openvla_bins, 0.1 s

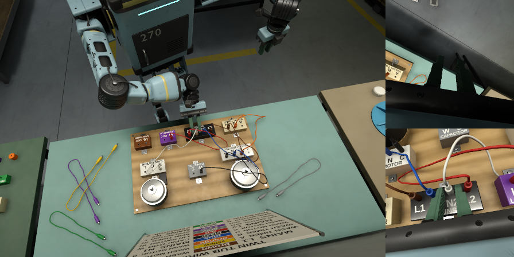R 15 7 981, 16 95 25, -98 18 -6, 20. L 302 -331 941, -3 35 93, 89 -42 19, 23. Base. Camera 916, -5 -48 -88

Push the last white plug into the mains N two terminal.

128 128 128 128 128 129 62 128 128 128 128 128 128 53 128 128 128
